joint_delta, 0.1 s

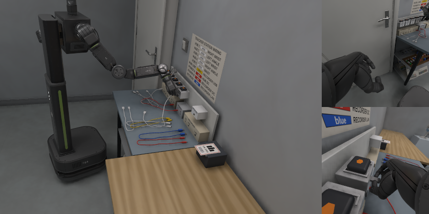R joints 29 31 10 65 -18 -76 105, 539 -615 125, 46 -20 -86, -40 -92 0, 1, tips 13 30 90, 15 50 93, 6 38 52, -9 36 47, -19 35 42. L joints -49 39 44 131 93 -69 -8, 271 316 181, -13 -51 -85, -97 26 0, 15, tips 14 -20 90, 14 -58 91, 6 -37 62, -8 -34 56, -18 -33 50. Torso joints 781. Base. Camera -400 -1718 843, 52 70 -49, 83 -54 10

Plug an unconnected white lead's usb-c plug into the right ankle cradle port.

R463511512541540522454499t508522484i507474476m500500499r500500500l501501500 L500500499499500500500500t500500500i500499501m500500499r500500500l500500500 B500500500
